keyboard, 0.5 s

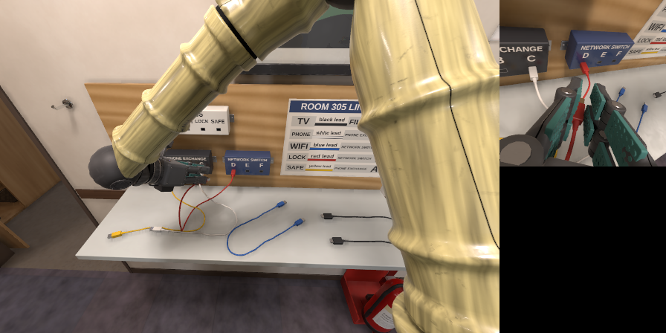R -148 362 459, 48 59 65, 83 -6 -56, 14. Head -7 36. Camera 573, 0 59 81, 100 0 0

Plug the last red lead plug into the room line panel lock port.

> a9 r64 w19 i7 q19 l1 x14
